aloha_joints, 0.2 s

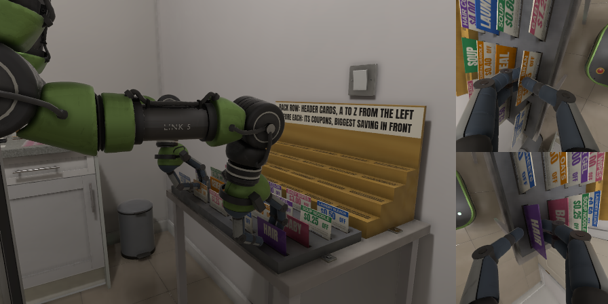R joints 4 -23 110 9 -96 -4, 369 -197 33, 53 15 -84, 85 -9 52, 26, tips 0 -22 145, 12 21 147, -12 21 147. L joints -13 -22 109 12 -93 12, 370 128 33, 53 -15 -84, -85 -9 -52, 0, tips 0 -7 136, 12 -20 147, -12 -20 147. Torso joints 791. Base. Camera 23 -637 305, 50 84 -20, 86 -51 -1
[-0.226, -0.377, 1.909, 0.201, -1.631, 0.212, 0.00, 0.000, -0.007, 0.136, 0.012, -0.020, 0.147, -0.012, -0.020, 0.147, 0.069, -0.394, 1.919, 0.166, -1.677, -0.077, 0.21, 0.000, -0.022, 0.145, 0.012, 0.021, 0.147, -0.012, 0.021, 0.147, 0.791, 0.000, 0.000, 0.000]

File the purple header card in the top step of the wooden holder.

[-0.226, -0.376, 1.908, 0.201, -1.631, 0.212, 0.00, 0.000, -0.013, 0.134, 0.012, -0.019, 0.147, -0.012, -0.019, 0.147, 0.069, -0.394, 1.919, 0.166, -1.677, -0.077, 0.18, 0.000, -0.018, 0.146, 0.012, 0.021, 0.147, -0.012, 0.021, 0.147, 0.791, 0.000, 0.000, 0.000]
